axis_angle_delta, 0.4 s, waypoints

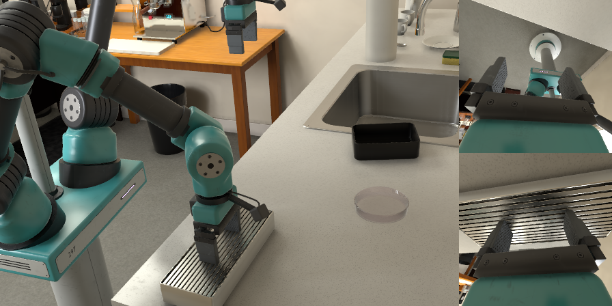R 609 -249 56, 1 0 -100, -6 -100 0, 94. L 499 263 286, 0 0 -100, 0 -100 0, 94. Camera 987 -1039 715, -35 81 -47, 93 35 -10

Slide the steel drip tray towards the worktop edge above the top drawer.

right position: -1.7 0.0 2.9; rotation: 0.38 -0.76 0.53 0.9; gripper: 9.4
left position: 4.1 0.7 -2.5; rotation: 0.15 -0.66 0.74 1.8; gripper: 4.4
